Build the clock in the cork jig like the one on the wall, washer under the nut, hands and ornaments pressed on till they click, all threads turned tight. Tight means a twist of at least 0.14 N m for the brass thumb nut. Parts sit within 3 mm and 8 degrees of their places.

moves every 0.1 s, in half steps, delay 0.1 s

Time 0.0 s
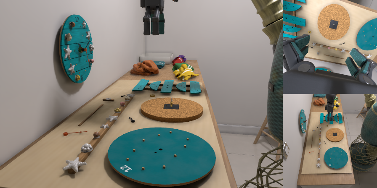C516 R508506460500600500476500403112e599416533

hold
B495500500
B483500500
B471500500
B468500500
B477500500
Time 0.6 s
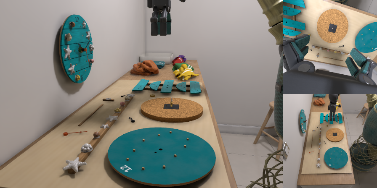C516 R516506458500600500476500403112e606416531

B491500504
B499500516
B500500533
R502498494 B500500549
R502498492 B500500559
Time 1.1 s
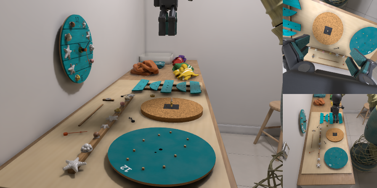C516 R519506447500600500483500401112e607416526

B500500563
B500500561
B500500553
B500500539
B500500521
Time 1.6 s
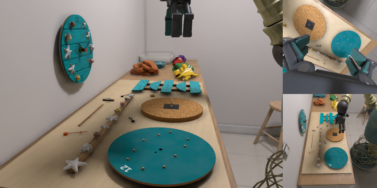C516 R521506412500600500504500400112e590416508

R501498504
R500498506
hold
hold
hold
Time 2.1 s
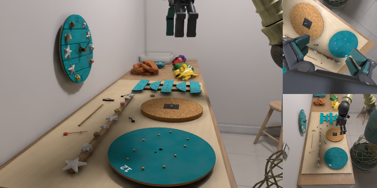C516 R522506410500600500507500400112e588416506

hold
R494508490500498500500
R488520476500494500500
R477538456500488500500
R470552442500482500500
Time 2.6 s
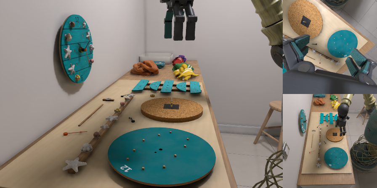C516 R520509406500600500510500400112e586417504

R464562432500476500500
R463564430500470500500e435550443
R461564429499466502500e434556445
R461564429499466502500e440558445
R463564430499466502500
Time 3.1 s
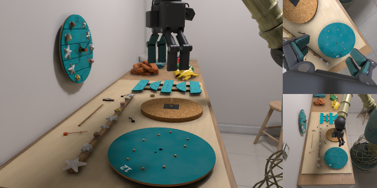C516 R510525388500600501535500406112e571429489

R463562430498466499500
R462562428498466499500
R461564429499468502500
R463568430499472502500e458572439
R465566437498476501500
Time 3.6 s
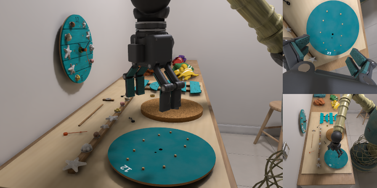C516 R500542369501600501561500421112e557446471

R475562456498484501500
R486552474499492502500
R495534488499496502500
R497518497
hold
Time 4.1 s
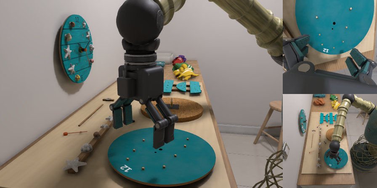C516 R496556361500600500569500428112e551459461

hold
hold
hold
hold
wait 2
R502512501
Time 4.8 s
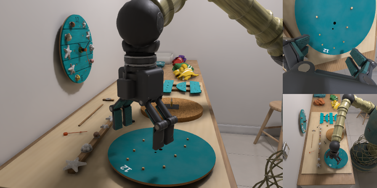C516 R496556361500600500569500428112e550459461

R502526499
R503544497e489520495
R503556497e487526494
R502554501e489524495
R500542500e491520495
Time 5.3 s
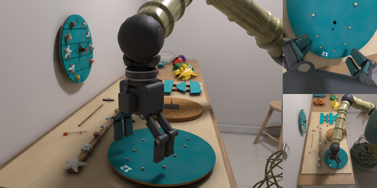C516 R496565360500600500569500428112e548463460

R500522500
R500512500
hold
hold
R500500500500500500483
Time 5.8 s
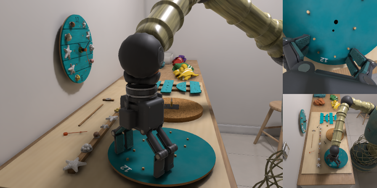C516 R496571360500600500569500428112e547466459

hold
hold
hold
hold
R500500500500500500495
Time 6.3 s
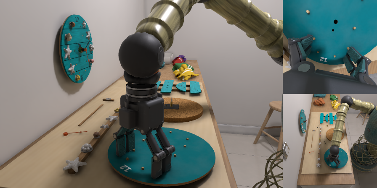C516 R496571360500600500569500428100e547466459

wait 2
R500486500
R501468502
R502440515500504500500
R504426532500508500500
R508440562500514500500e515448560
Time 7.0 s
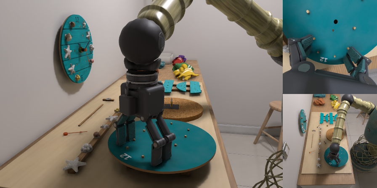C516 R496562362500600500568500427100e549462461

R512468588500520500500e513452576
R512488601501526498500e514454580
R512496603501530498500e517458575
R512498601501530498500e520460572
R512500601502532499500e523462568
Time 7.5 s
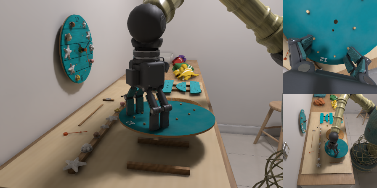C516 R499556386499600499550500414100e554448480

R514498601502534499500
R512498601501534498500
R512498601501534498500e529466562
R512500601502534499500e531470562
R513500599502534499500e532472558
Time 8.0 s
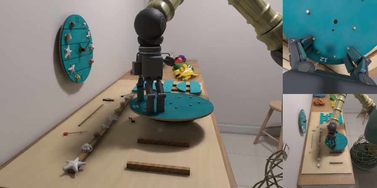C516 R502556414500600499521499402100e561438498

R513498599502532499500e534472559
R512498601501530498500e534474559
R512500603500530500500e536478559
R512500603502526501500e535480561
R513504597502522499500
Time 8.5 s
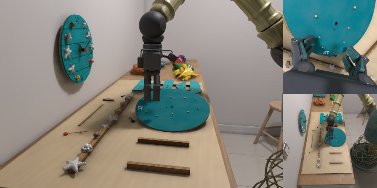C516 R505556441500600499492499400095e570431515

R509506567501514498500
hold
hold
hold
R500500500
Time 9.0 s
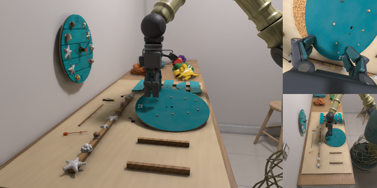C516 R506557452500600500484500401095e575429523

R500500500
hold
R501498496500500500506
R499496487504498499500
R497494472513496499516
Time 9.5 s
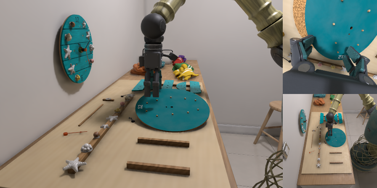C516 R506557452500600500484500401101e575429523

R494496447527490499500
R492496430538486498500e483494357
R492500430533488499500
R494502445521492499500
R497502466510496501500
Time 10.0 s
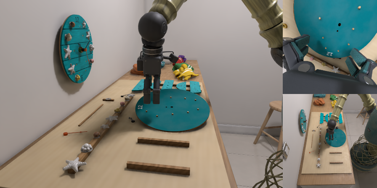C516 R505556437501597524493524403112e571428496

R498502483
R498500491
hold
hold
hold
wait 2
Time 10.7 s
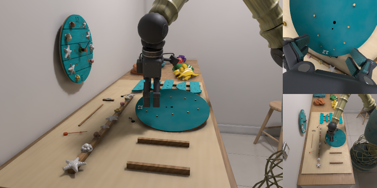C516 R504557433500596527494527404112e571429488

hold
R501514504499500498500
R500532508497500495500
R499546510497500495500e473524509
R501548513499500496500e473524507
R504534509e483516502
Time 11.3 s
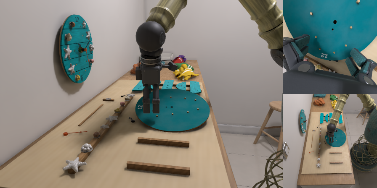C516 R504564435503597526495526404112e567432489

R503518505e492508500
R499506502
hold
hold
R500500500500500500482
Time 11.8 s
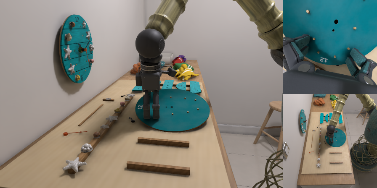C516 R504568436504597526495526404112e565434490

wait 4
R501498498500500500494
hold
hold
hold
R502492501
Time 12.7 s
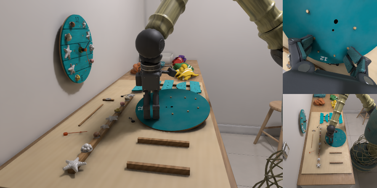C516 R504567436504597526495526404099e565434490

R502482501
R500470500498502499500
R499462502496502501500
R501458511489506501500
R504458522481510503500e523482575
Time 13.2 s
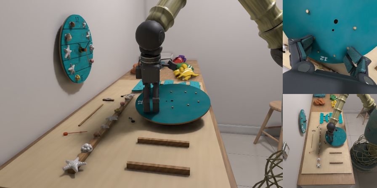C516 R504561437504597523493524403099e567431492

R505472535476512504500e522488597
R506488545476512504500
R505500551478510504500
R506504553482508504500
R506506553489504501500
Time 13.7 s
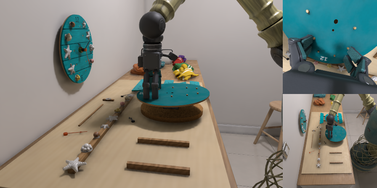C516 R506556448501600503483503402099e573428514

R507508550e512504549
R504510532e505504526
R503510513e500502508
R499506502e498500499
Re498500499
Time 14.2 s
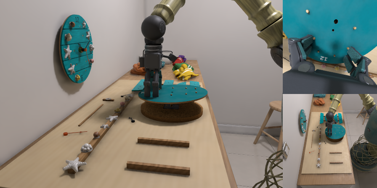C516 R507558457500600500482500402099e576429525

R500500500
hold
hold
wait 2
R501508498502500507500
R499518496503500511500
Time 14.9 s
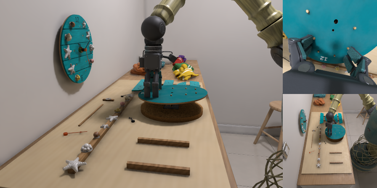C516 R507559457501600500482500402099e575429525

R500526494502498509500
R501530496501498504500
R500530500
R500524500e486510496
R500518500e488510499
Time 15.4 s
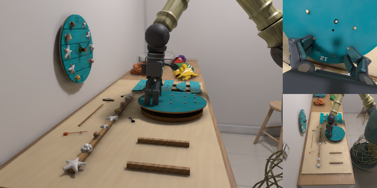C516 R506566456494600501483500402099e574428519

R500516500e491506495
R502514501e493504494
R502510499e495504497
R501504498500498500500
R499500496500494500500
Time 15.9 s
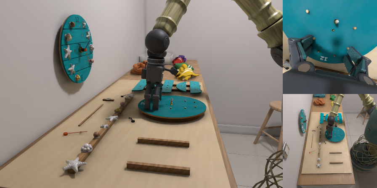C516 R507570456494600501482500402099e572430518

hold
R501500498
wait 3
R500500500500498500510
hold
R500500500500500500500
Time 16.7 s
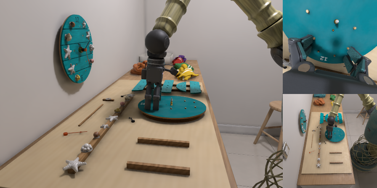C516 R506570455494600501486501401099e571430518

hold
hold
hold
hold
hold
R501492498
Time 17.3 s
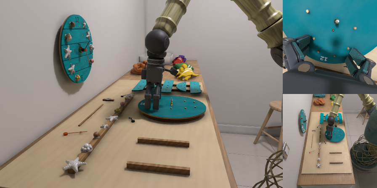C516 R506570456494600501486501401110e571430518

R501478498
R506458508500496500495
R514438525500490500500e540482552
R524440548500480500492
R538464568501470498500
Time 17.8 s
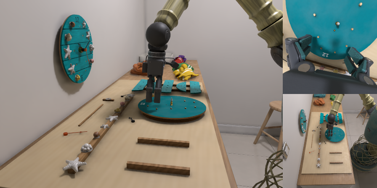C516 R508562458494600501489501401105e577428524

R543488580499460498492
R544498582499456498500e540522614
R544500582501452498493e540530612
R545500580502450499500e544534607
R543502578503448497494
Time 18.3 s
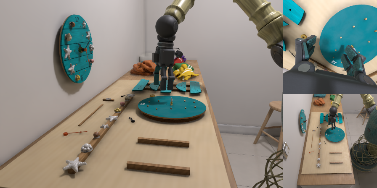C516 R518557479495600499525500403081e589430552

R541500577501448496500
R541502579501446498493
R543500580502446499500e559552597
R543500578502448499493
R543500578503448497500
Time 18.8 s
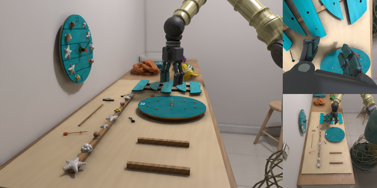C516 R530557500497600498568500427067e604442580

R543500580503450497500e569562583
R542500582502452499500e575570582
R540502575502458499500e570566571
R531504560502470499500e556554552
R524504548504478499500e547550542
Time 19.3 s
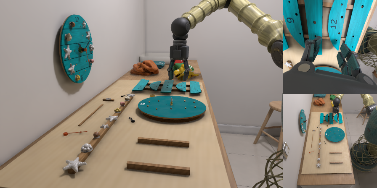C516 R541557522499600498593500463059e623461602

R523506546504480499500e541576548
R522516541502484499500e531602554
R516528533502488499500e519610551
R508526517e504580530
R503516505502498501500e499542512
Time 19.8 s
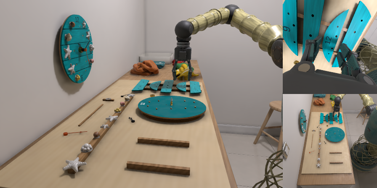C516 R547561534500600499598500480059e633484616

Re497524505
R501500498e497522505
R500500500e498520506
Re497518503
hold
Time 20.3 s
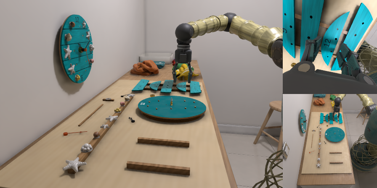C516 R547563534499600500598501481059e633493619

hold
hold
hold
R498508501e497516503
R497518503e495528505
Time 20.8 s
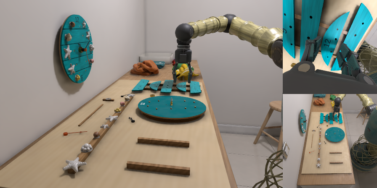C516 R547563534499600500598501481059e633494619

R497524503e496536507
R499524504500502500500e495538505
R500518500e495528503
R500510500e496520501
Re499514502
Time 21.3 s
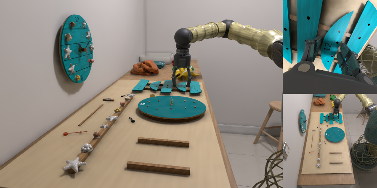C516 R547569535500600500598500480059e632502620

hold
R501500498
R501500498500500500485
hold
hold
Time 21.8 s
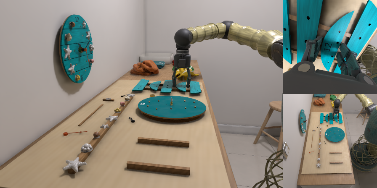C516 R547569535500600500598500480050e632504621

hold
hold
R501498498500500500494
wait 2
R500500500
R500498500
R501484498e498506499
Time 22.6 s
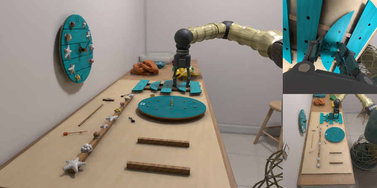C516 R547569535500600500598500480049e632504621

R499466496e494508498
R490444485e481486493
R478430467e460446479
R462446440e436406462
R452472419500498500500e417390447
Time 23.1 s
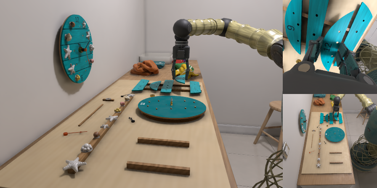C516 R543557530500600500598500480049e628500619

R443490410500498500500e406394433
R442498408e405410429
R442500408498498501500e406426425
R440500407e409438422
R440500407e412448418
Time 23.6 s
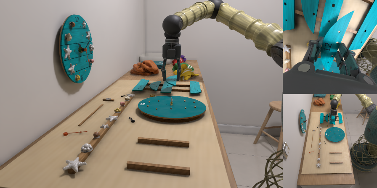C516 R528555506500600500598500482049e603473601

R440500407499498502500e415458417
R440500407e419466416
R440500407498498501500e423474415
R440500407498498501500
R442500408e434468406
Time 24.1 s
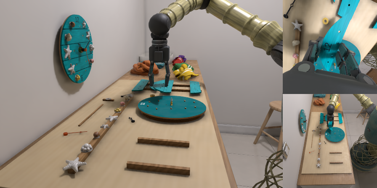C516 R512555481500600500599500483049e580462578

R442506408499498502500e437476404
R443514412e438494413
R457530437
R474542466
R489534489
